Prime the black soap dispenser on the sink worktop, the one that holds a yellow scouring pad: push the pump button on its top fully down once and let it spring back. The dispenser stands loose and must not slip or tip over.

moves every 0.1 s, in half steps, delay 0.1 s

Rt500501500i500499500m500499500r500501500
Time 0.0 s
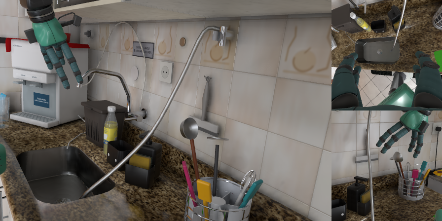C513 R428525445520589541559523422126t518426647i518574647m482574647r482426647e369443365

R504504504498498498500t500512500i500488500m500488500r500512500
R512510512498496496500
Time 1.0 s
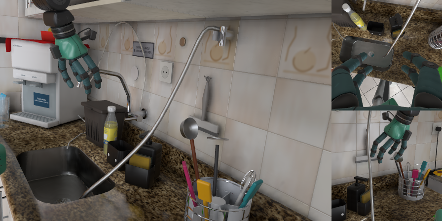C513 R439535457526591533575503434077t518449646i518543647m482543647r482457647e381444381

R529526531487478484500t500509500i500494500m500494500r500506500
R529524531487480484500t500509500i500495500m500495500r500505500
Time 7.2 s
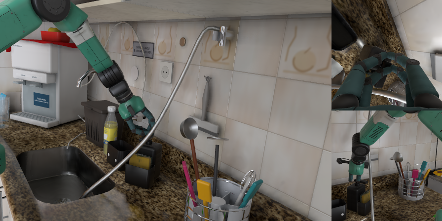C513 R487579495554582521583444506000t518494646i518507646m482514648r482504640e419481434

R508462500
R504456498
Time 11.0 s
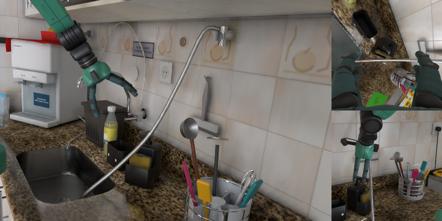C513 R458552483553582522583445506126t518426646i518573647m482574647r482427647e396456415

hold
hold
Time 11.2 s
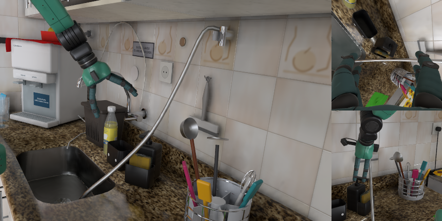C513 R458552483553582522583445506126t518426646i518573647m482574647r482427647e396456415

done
